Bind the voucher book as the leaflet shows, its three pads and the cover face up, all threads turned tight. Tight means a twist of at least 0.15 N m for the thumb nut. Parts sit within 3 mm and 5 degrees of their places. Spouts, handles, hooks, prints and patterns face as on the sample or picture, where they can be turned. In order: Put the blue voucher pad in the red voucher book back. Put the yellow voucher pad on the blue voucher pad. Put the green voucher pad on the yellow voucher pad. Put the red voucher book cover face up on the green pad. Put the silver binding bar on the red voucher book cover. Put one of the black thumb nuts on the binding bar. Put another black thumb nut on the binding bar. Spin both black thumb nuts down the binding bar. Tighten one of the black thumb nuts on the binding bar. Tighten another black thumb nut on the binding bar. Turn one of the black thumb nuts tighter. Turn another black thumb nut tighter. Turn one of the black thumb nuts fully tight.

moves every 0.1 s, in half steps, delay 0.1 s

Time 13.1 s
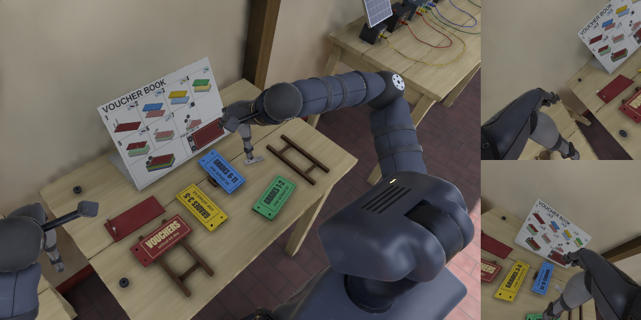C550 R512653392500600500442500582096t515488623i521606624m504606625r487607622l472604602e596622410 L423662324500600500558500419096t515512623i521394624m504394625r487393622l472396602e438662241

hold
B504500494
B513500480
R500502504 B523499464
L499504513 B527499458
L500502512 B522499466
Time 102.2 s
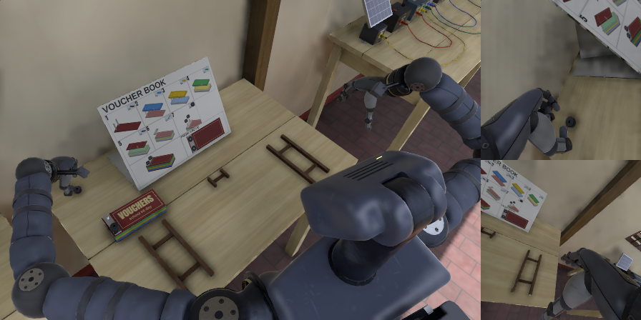C550 R594653426500600500452500588096t515488623i521606624m504606625r487607622l472604602e673646387 L396723398500600500509500400019t517477607i517429608m506457574r490460566l478461559e427664302

L499522498
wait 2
L500500500
hold
L500502500
L503508501
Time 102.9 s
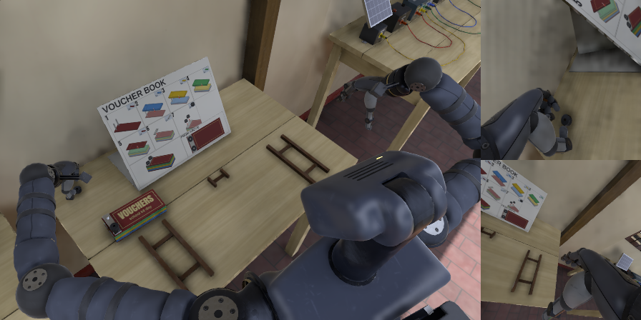C550 R594653426500600500452500588096t515488623i521606624m504606625r487607622l472604602e673646387 L396726398500600500509500400019t517477607i517429608m506457574r490460566l478461559e428666303

L503514501
L500518500e501502506
L498520501t500496500i500505500e503504505
L500516500t500495500e500504504
L500512500i500506500
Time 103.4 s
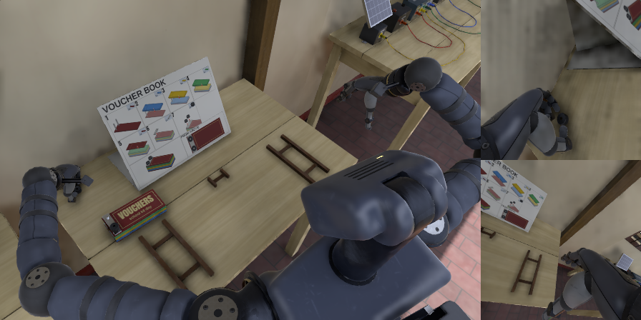C550 R594653426500600500452500588096t515488623i521606624m504606625r487607622l472604602e673646386 L396731398500600500509500400017t517475607i517431608m506457574r490460566l478461559e428667304

L500504500i501506500
Li501506500
Lt501499500i501506500
Lt500501499i500502498
Lt500498498i500503497m500500498r500500498l501500498
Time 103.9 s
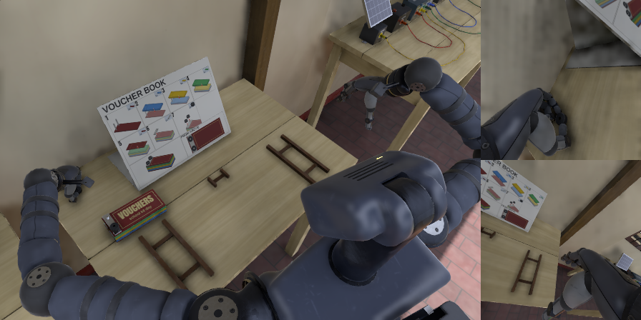C550 R594653426500600500452500588096t515488623i521606624m504606625r487607622l472604602e673646387 L396732398500600500509500400011t517473607i518438609m506457574r490460566l478461559e428667304

Lt500496498m500500497r500500497
Lt500495499i500504499m500500497l501499497
L500500500m500500497r500500497
Li501506498m500500497r500500497l501500498
Lm500500497r500500497l500500498
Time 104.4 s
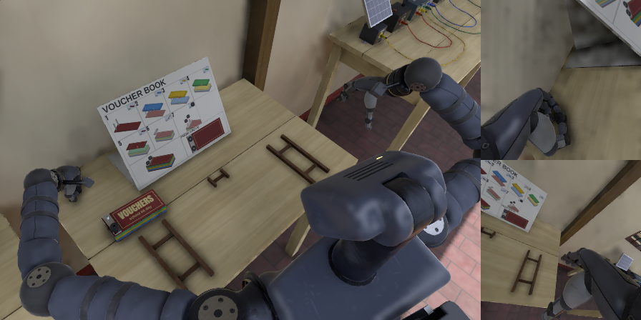C550 R594653426500600500452500588096t515488623i521606624m504606625r487607622l472604602e673646387 L396732398500600500509500400009t517471606i518437608m506456570r490460562l479460556e428667304

Lm500500497r500500497l500500498
L500494500
L500486500m500500497r500499497l500499498
L500474500
L500464500m500500497l500499498
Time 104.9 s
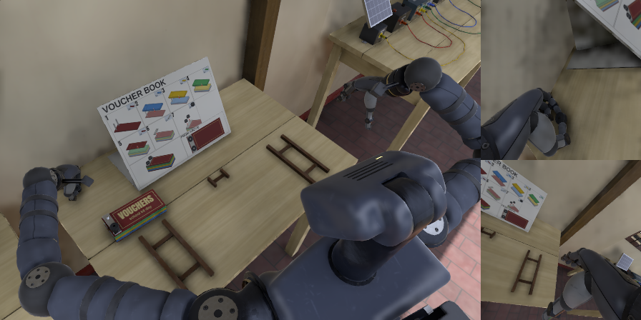C550 R594653426500600500452500588096t515488623i521606624m504606625r487607622l472604602e673646387 L396729398500600500509500400009t517470607i518437608m506456565r490459558l479459553e428666303

L502454499
L502450496m500499498r499499499l500499498
L511452491500504500500
L522456482500512500500
L538462470500520500500r500499499
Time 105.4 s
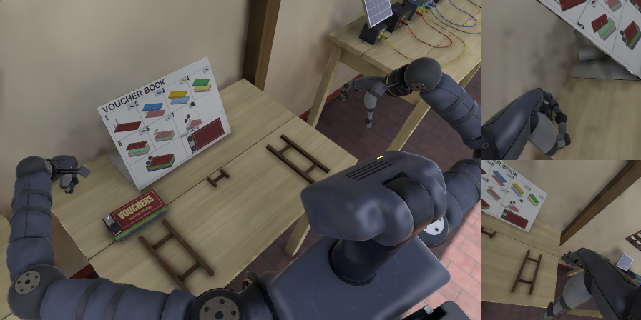C550 R594653426500600500452500588096t515488623i521606624m504606625r487607622l472604602e673646387 L398718397499600500507500400009t517470607i518437608m506455563r490458557l478458551e427662300

L551470457499526498500
L563480449499530498500e493484440
L569490445500532500500
L570500442500534500500
L568510443499534498500
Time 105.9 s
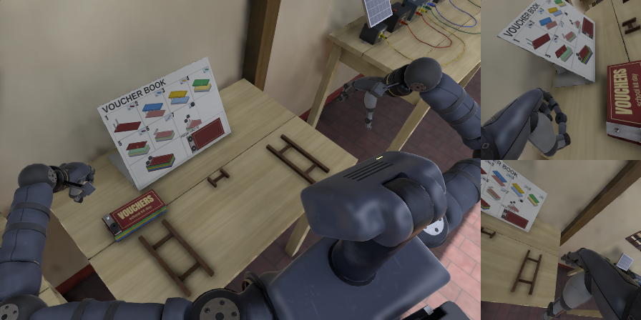C550 R594653426500600500452500588096t515488623i521606624m504606625r487607622l472604602e673646387 L413712384499600500481500402009t517470607i518437608m506455563r490458556l478458551e425658286

L559516451499530498500
L548518460499524498500
L532516473501516497500
L518512484501510497500
L508506495
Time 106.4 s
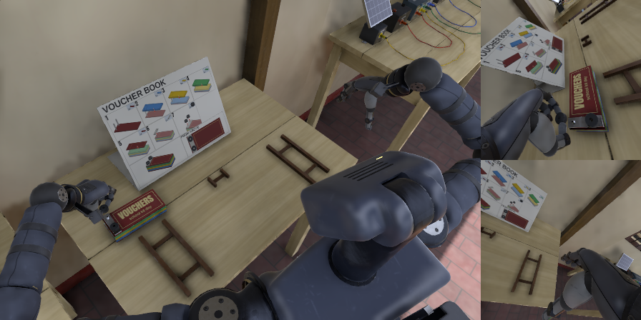C550 R594653426500600500452500588096t515488623i521606624m504606625r487607622l472604602e673646387 L426716373499600501459500409009t517470607i518437608m506455563r490458556l478458551e425659274

hold
L500500500
hold
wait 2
L501502494
L505502490
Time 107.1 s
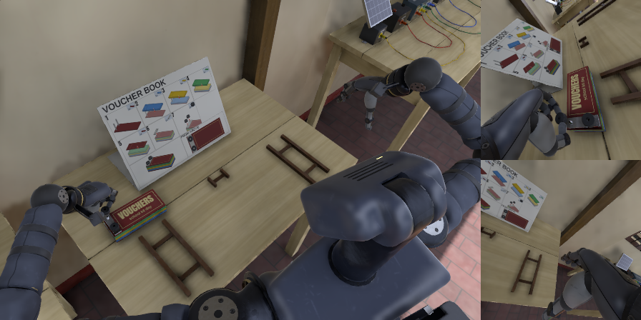C550 R594653426500600500452500588096t515488623i521606624m504606625r487607622l472604602e673646387 L426716373500600500459500409009t517470607i518437608m506455563r490458556l478458551e426659274

L506504487
L506506487
L504506491
L501506497
L500506500
